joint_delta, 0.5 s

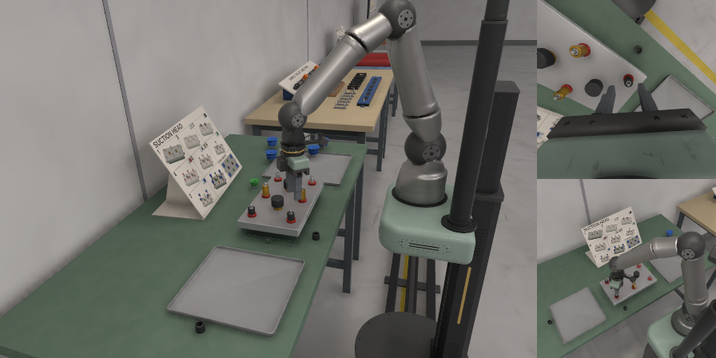R joints -21 13 15 121 -5 47 -2, 377 229 153, 1 0 -100, -65 76 -1, 40. Torso joints 523. Base. Camera 60 1218 700, 33 -84 -44, -94 -35 -5

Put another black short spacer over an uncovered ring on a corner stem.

R442525482627488348725500 B500500500
